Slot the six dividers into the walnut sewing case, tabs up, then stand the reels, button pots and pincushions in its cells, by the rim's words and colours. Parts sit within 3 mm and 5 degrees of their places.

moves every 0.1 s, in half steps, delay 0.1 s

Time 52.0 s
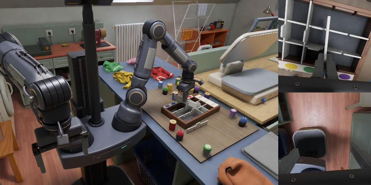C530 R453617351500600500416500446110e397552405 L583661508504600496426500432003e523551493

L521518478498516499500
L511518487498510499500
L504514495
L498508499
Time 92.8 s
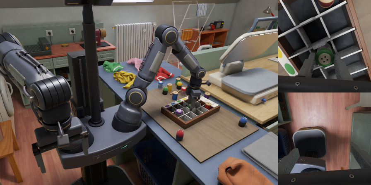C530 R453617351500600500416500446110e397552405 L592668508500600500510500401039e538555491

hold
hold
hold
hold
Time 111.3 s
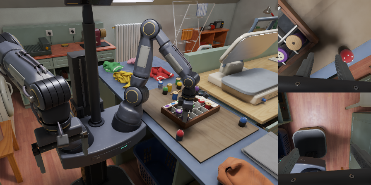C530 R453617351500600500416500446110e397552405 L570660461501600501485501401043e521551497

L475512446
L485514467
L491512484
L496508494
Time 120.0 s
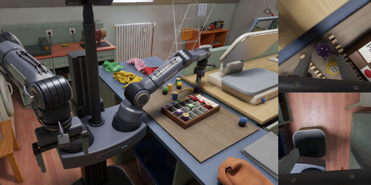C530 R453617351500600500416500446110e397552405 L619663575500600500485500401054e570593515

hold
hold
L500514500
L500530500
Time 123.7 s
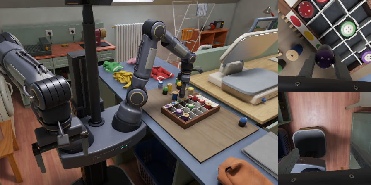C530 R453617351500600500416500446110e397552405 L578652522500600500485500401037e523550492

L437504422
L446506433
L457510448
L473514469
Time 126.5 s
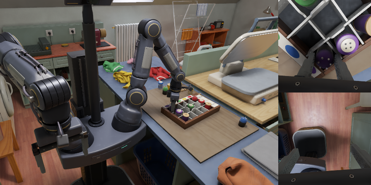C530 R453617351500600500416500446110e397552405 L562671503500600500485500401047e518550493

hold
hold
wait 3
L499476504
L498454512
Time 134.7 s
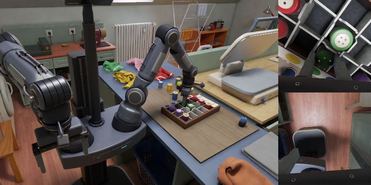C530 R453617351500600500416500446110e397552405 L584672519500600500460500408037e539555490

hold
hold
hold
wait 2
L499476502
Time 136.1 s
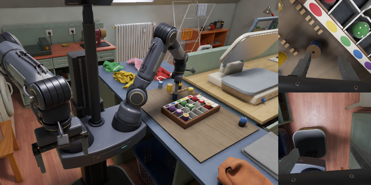C530 R453617351500600500416500446110e397552405 L573660545500600500478500402056e537555492

L455500600500478500500
L456500601500478500500
L456500601502480501500
L455502599502480501500
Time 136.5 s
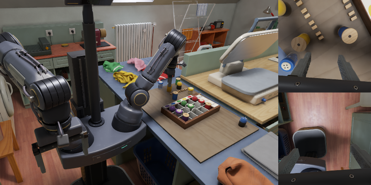C530 R453617351500600500416500446110e397552405 L563660567500600499494499400056e551564498

L458502591500480500500
L464506581500482500500
L472510564500486500500
L481512540503492499500
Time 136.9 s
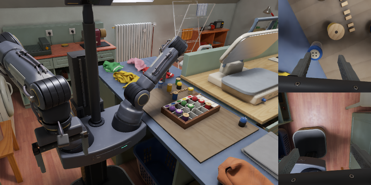C530 R453617351500600500416500446110e397552405 L555661586500600499508499400056e557575512

L488512521503496499500
L495506507
L497502501
hold
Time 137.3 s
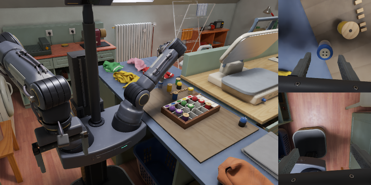C530 R453617351500600500416500446110e397552405 L553664591500600500511500401056e558579517

hold
L500514500
L500532500
L499540497
L499534497
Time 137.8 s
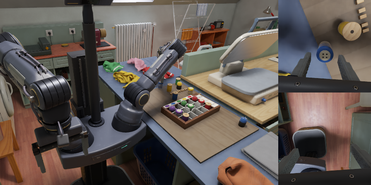C530 R453617351500600500416500446110e397552405 L553667591500600500511500401056e559581518

L498524499
L498514499
L498506499
hold
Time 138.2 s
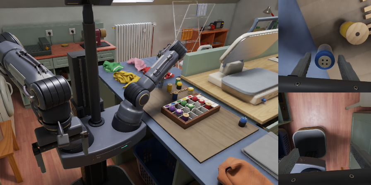C530 R453617351500600500416500446110e397552405 L553673591500600500511500401056e560583519

hold
L500498500500500500476
hold
hold
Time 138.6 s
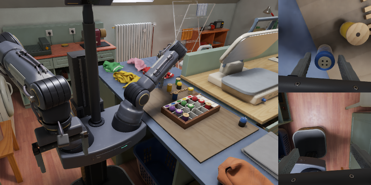C530 R453617351500600500416500446110e397552405 L553673591500600500511500401056e560583519

hold
hold
hold
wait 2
L499474497
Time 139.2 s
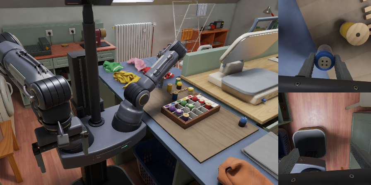C530 R453617351500600500416500446110e397552405 L553673591500600500511500401039e560583519

L500448494
L504424478
L511414459
L518426434
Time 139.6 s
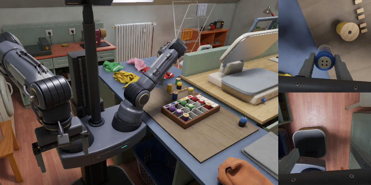C530 R453617351500600500416500446110e397552405 L554664589500600500511500401039e558578515

L524448413e469438422
L528470402
L532486397
L531494398
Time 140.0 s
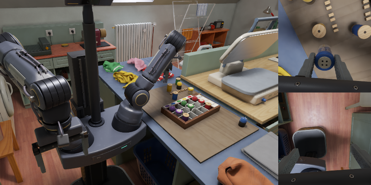C530 R453617351500600500416500446110e397553405 L559652571500600500511500401039e550564499

L529498398
L530498394
L532498397
L531498398
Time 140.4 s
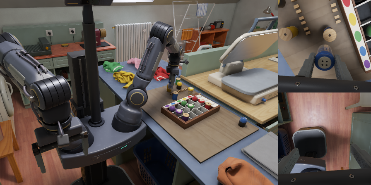C530 R453617351500600500416500446110e397553405 L566652548500600500511500401039e529552492

L529498398
L530498396
L532500397
L530504400
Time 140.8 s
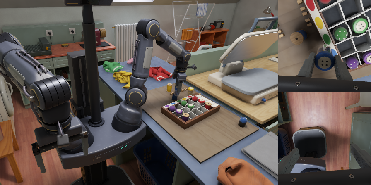C530 R453617351500600500416500446110e397553405 L573651526500600501511501401039e515550495

L529506404
L523510419
L517516436
L511518466
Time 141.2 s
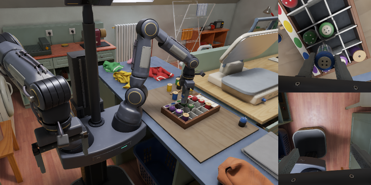C530 R453617351500600500416500446110e397553405 L579653505500600501511501401039e515550496

L505516487
L500510496
L498502499
hold
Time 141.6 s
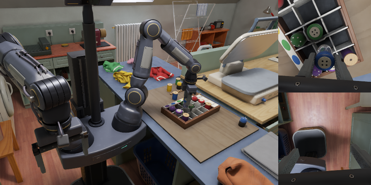C530 R453617351500600500416500446110e397553405 L581656500500600500511500401039e519551495

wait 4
L499500504
hold
L499498502
hold
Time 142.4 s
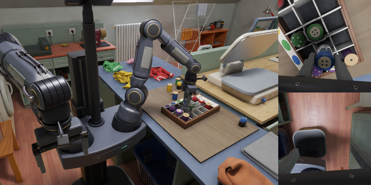C530 R453617351500600500416500446110e397553405 L581656501500600500511500401039e519551495

L498502499
L498518499
L497536501
L499546502
L498548499
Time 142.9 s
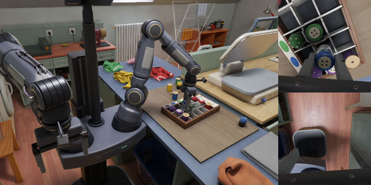C530 R453617351500600500416500446110e397553405 L581661500500600500511500401039e522551494

L497540501
L497532501
L498520499
L500512500500500500510
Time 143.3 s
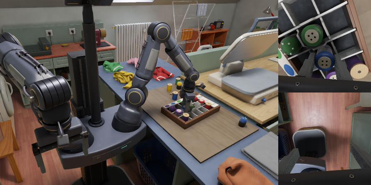C530 R453617351500600500416500446110e397553405 L581670500500600500511500401039e530552492

L499504502500500500507
hold
hold
hold
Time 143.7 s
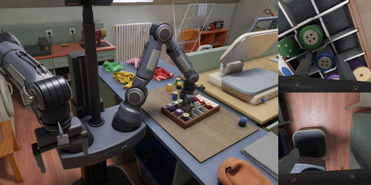C530 R453617351500600500416500446110e397553405 L581672500500600500511500401048e531553492

hold
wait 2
L499474502
L498450510
L491444541
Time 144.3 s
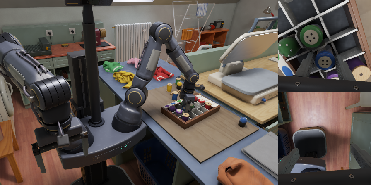C530 R453617351500600500416500446110e397553405 L581670501500600500511500401046e530552492

L487454576498500499508
L485472599
L483488609500500500500
L483498611
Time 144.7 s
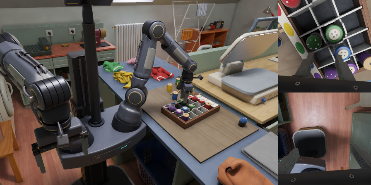C530 R453617351500600500416500446110e397553405 L579660515500600499511499401046e523551493

L482500613
L483500611
L483500611
L483500609
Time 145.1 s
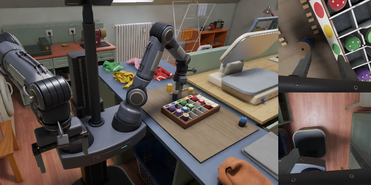C530 R453617351500600500416500446110e397553405 L575660539500600499511499401054e535554492

L483500611
L484502607e560546546
L482504606e550550555
L483508592
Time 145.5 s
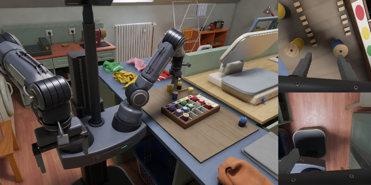C530 R453617351500600500416500446110e397552405 L572660563500600499511499401054e550564498

L488510574
L490512550
L494512523
L497506509
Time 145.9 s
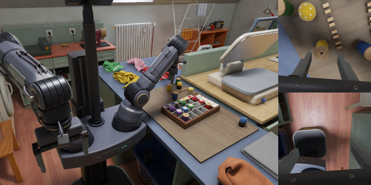C530 R453617351500600500416500446110e397552405 L569663579500600499511499401054e557573509

hold
hold
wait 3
L499498497
hold
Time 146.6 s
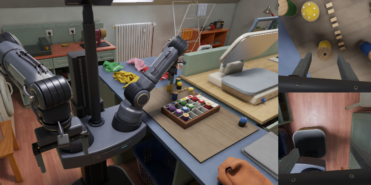C530 R453617351500600500416500446110e397552405 L569663580500600500511500401054e558574510

hold
hold
L498516499
L498532499
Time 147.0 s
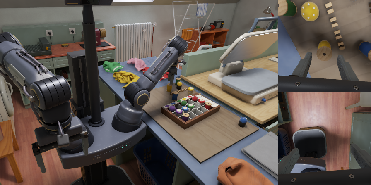C530 R453617351500600500416500446110e397552405 L569664580500600500511500401054e557574509

L498540499
L498536499
L498526499
L498514499
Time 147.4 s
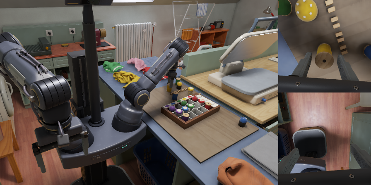C530 R453617351500600500416500446110e397552405 L569672580500600500511500401054e559577511

L498506499
hold
hold
L498498499500500500477
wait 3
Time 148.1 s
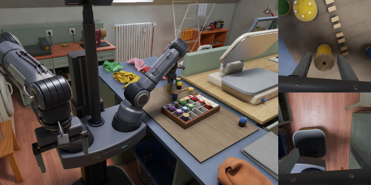C530 R453617351500600500416500446110e397552405 L569673580500600499511499401054e560578512

hold
hold
hold
hold
L499474497500500500493
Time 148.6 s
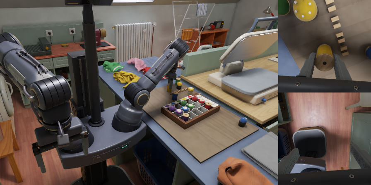C530 R453617351500600500416500446110e397552405 L569673580500600499511499401037e560578512

L502446494500500500504
L509424480
L519416460
L532426435
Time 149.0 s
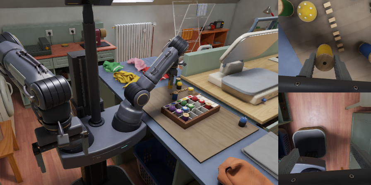C530 R453617351500600500416500446110e397552405 L570664578500600500511500401037e557573508

L543448418500500500500
L548472409
L552488406
L554496400
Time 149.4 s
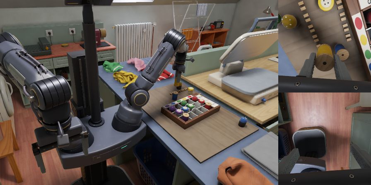C530 R453617351500600500416500446110e397552405 L579652562500600500511500401037e549562497

L552498404
L551498402
L550500403
L552500404
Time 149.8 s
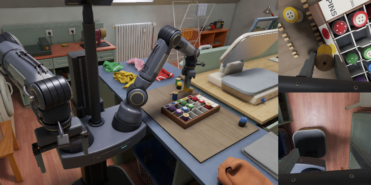C530 R453617351500600500416500446110e397552405 L591651540500600500511500401037e542557491

L552500404
L550502405
L548504409
L541510423
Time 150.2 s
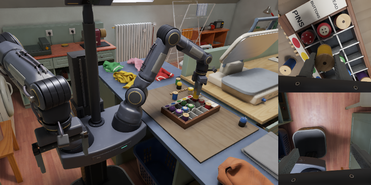C530 R453617351500600500416500446110e397552405 L603652519500600500511500401037e541556489

L533516440
L519518465
L506516485
L500508496
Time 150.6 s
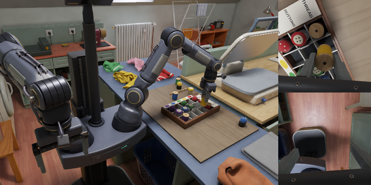C530 R453617351500600500416500446110e397552405 L610655506500600500511500401037e545558486

hold
hold
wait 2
L497498503
hold
